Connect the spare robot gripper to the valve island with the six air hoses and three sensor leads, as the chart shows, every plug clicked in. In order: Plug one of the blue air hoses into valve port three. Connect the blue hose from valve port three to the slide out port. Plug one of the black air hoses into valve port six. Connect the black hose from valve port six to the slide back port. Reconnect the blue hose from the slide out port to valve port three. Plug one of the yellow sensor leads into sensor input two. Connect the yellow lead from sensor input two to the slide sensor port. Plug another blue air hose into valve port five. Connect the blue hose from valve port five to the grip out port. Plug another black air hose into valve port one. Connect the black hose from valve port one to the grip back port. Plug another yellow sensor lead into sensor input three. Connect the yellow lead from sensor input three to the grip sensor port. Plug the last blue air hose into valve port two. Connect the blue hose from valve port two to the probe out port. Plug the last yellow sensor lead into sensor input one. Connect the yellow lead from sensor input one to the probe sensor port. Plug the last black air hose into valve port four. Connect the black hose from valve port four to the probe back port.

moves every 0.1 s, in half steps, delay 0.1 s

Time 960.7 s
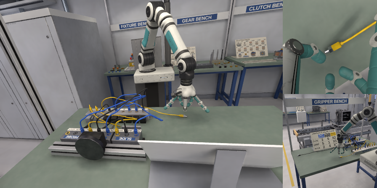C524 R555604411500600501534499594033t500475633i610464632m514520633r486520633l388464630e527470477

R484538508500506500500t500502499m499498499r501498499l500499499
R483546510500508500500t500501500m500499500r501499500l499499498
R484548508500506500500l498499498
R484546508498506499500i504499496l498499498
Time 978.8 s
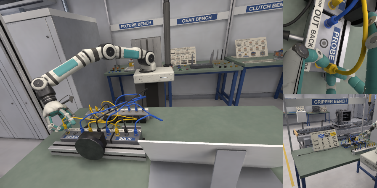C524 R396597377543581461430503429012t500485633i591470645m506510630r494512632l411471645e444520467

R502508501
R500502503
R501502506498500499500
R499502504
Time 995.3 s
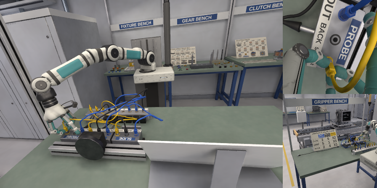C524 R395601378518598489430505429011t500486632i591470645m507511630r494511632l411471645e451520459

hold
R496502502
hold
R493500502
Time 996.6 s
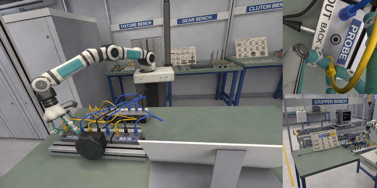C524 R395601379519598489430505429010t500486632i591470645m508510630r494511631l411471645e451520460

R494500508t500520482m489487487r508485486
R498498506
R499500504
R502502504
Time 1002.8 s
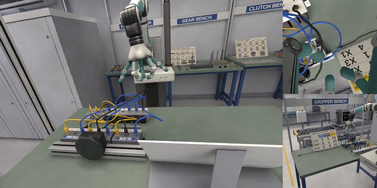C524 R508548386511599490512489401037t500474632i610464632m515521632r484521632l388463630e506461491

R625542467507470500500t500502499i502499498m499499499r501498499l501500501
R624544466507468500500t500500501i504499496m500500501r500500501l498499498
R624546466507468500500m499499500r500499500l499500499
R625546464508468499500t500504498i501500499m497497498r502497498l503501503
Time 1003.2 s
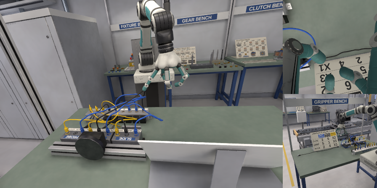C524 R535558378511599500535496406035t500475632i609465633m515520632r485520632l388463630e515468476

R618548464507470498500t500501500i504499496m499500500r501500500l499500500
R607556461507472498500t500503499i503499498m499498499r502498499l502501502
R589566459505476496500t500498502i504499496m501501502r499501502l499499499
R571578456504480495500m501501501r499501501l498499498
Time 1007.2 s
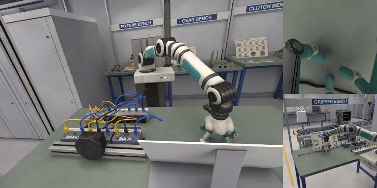C524 R574616360513599511565500424033t500475633i613463629m514520632r486520632l387464628e536514444

R515496559
R517498558
R519498557
R522496557
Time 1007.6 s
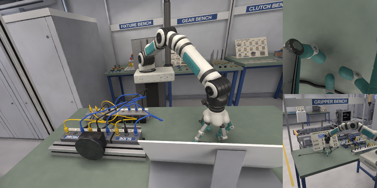C524 R578616373513599511565500424033t500475633i613463629m514520632r486520632l386464628e538503449

R522496557
R523498555
R523498555
R526498555
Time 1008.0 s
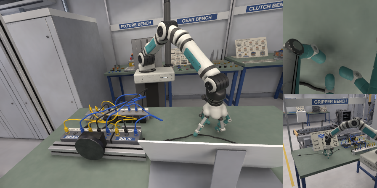C524 R584616386513599511565500424033t500475633i613463629m514520632r486520632l386464628e540496455

R526498552
R523496545
R518498536
R510498520
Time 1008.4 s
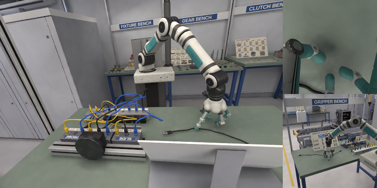C524 R589616394513599511565500424033t500475633i613463629m514520632r486520632l386464628e543492459

R501498508
hold
hold
R506498512
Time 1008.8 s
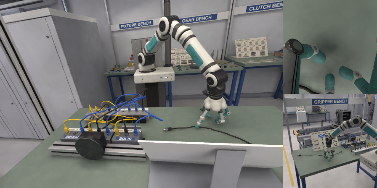C524 R590616396513599511565500424033t500475633i613463629m514520632r486520632l387464628e543491460

R512498524
R518498539
R522498547l501499501
R524496548
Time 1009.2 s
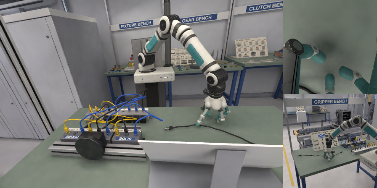C524 R593616402513599511565500424033t500475633i613463629m514520632r486520632l386464628e545489463

R525498547l501500501
R525498547
R525498547l502501501
R520498540
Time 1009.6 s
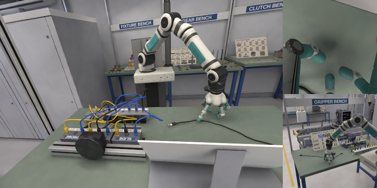C524 R599616411513599511565500424033t500475633i613463629m514520632r486520632l386463628e547486468

R514496531
R506488515
R499480502
R490470497l498499498
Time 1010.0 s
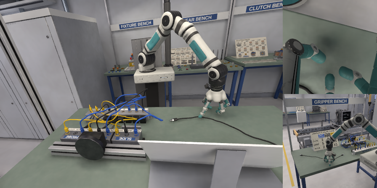C524 R602615416512599511565500424033t500475633i613463629m514520632r486520632l391465633e548484470

R484466498l498499498
R487476500
Rl495498495
hold
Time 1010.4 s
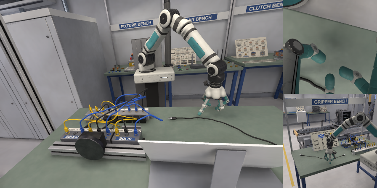C524 R600610416513599511565500424033t500475633i613463629m514520632r486520632l392465634e546482471

R499498502
R496496502l497499498
R487496500499506502500
R472496497499514504500l497499497
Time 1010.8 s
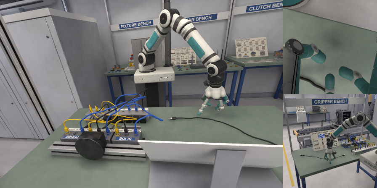C524 R599610416513599511564500423033t500475633i613463629m514520632r486520632l390464631e545481472

R449494491500524507500
R428492489498534509500
R411488485497544510500
R399488484498550513500
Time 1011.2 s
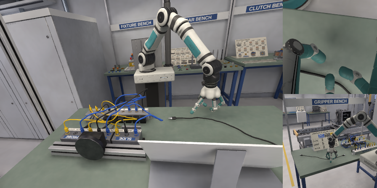C524 R587609413509599508547503412033t500475633i613463629m514520632r486520632l387463629e539477472

R395488483496552512500
R395490483496550512500
R398492486494544511500
R404494488496538509500
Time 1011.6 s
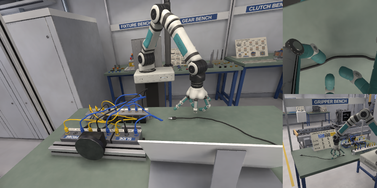C524 R565607409503600503511503401033t500475633i613463629m514520632r486520632l387463629e530473474

R409496494496526505500
R416500499498516503500
R426502505
R439502504
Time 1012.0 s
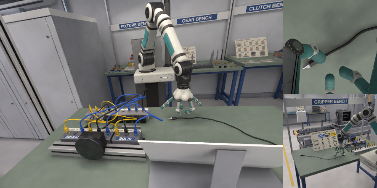C524 R546607408500600501493501400033t500475633i613463629m514520632r486520632l387463629e523470475

R456502505499500502500
R472500504
R486498505
hold
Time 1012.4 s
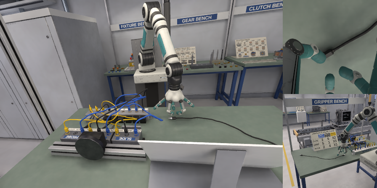C524 R538607408500600500493500400033t500475633i613463629m514520632r486520632l387463629e520470475

hold
hold
R499514502500502500500t500501499
R499530502500504500500t500503498i498501502m499498499r501498499l502501502
R498542503500504500500t500501500i500500501m500499500r501500500l500501500
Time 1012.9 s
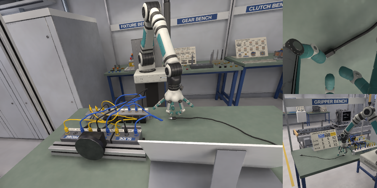C524 R538610409500600500492500400033t500476632i613463629m514520632r486520632l387463629e521471473

R498546503500504500500t500503499i498500502m498497499r502498499l502501502
R498542503500504500500t500506497i495501505m496495497r503495497l506502505
R499528502t500500501i500500499m500500501r500500501l499499499
R499512502i502500498
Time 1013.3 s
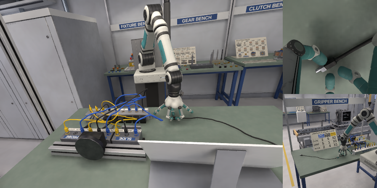C524 R537619409499600501489501401024t500481630i610464632m512516631r488517631l391465633e522475468

Rr499502502
hold
hold
R499500502
R500500503t500502500m499498500r501498500
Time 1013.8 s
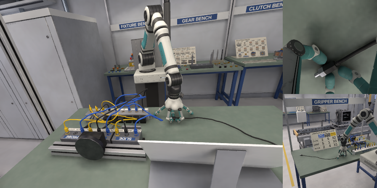C524 R537620409499600501489501401029t500478633i613464629m514518633r487518633l388463629e522476467

R500500503t500505500m497496500r503496500
Rt500505500r503496500
Rt500505500m497496500r503496500
Rt500505500m497496500r503496500
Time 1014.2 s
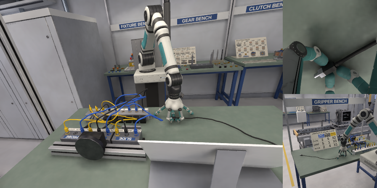C524 R538620409499600501489501401021t500482633i613464629m511515633r489515633l388463629e523476467

Rt500501500m497496500r503496500
Rt500502498i499500501m499498498r501498498l501500501
Rt500505495i495501505m497496496r503496496l504502504
Rt500509493i494502505m496495494r503495494l506502505
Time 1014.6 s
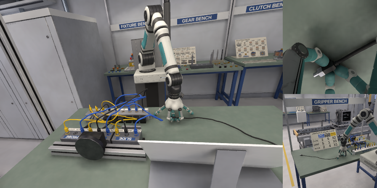C524 R538620409499600501489501401017t500483633i612464630m510513633r491513633l388463630e523476467

Rt500508494i494502505l506502506
Rt500508495i494502505m497494496r503494496l506502505
Ri494502505r503495497l506502505
Ri494502505l506502505
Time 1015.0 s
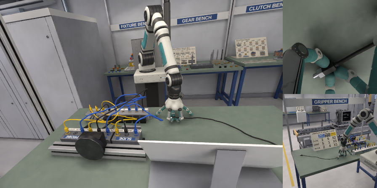C524 R538620409500600501489501401015t500485632i608465634m509513631r491513631l393465635e523476467

R499498502t500509494i494502505m497493496r504493496l506502505
R499494502t500510493i494502505m496492495r504492495
R498486503498502499500t500510492i494502505m496492494r504492494
R495474514498502496500t500511492i494502504m496491494r504492494l504501503
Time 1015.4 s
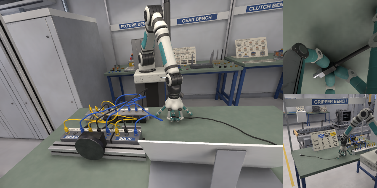C524 R538619409500600501489501401014t500485632i603467638m509513632r492512632l398467639e522475468

R491466526498502493500
R481462541497504488500
R473466555499506482500i496501502
R460472560498506479500i495501503
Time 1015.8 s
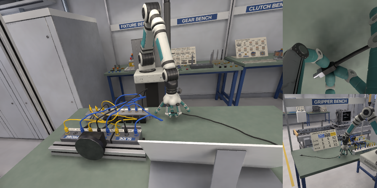C524 R535613415507600499486500401014t500485632i599468640m508512631r492512631l400467640e517468478

R449478554497504480500
R438486539498502483500t500511491i496501502r503492495
R435492523498502486500
R438498509499500492500
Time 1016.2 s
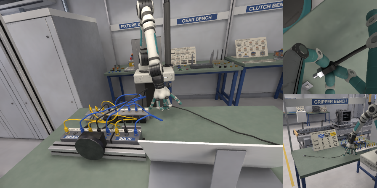C524 R525609425520598497483500401013t500485633i593469644m508512631r492511631l400467640e509463485

R448500499501500496500i498501501m497493495r503493496
R464500495
R476500495500500500500
R488500499t500512490i498501501
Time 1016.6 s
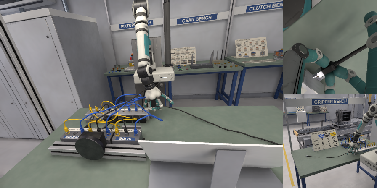C524 R515609425524597497483501401013t500485633i591470644m508512631r492511631l400467640e505464484

hold
hold
R495506504
R490514507
